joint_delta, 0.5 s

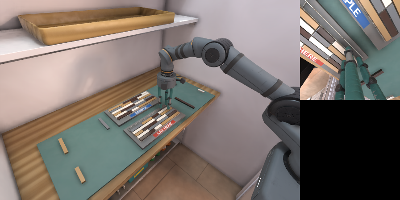R joints 39 -40 63 54 -22 79 -111, 654 -93 54, -8 1 -100, 100 -3 -8, 36. Torso joints 750. Camera 256 472 612, 54 -58 -61, -71 -70 4

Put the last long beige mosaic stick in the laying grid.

R505417469529589419662505
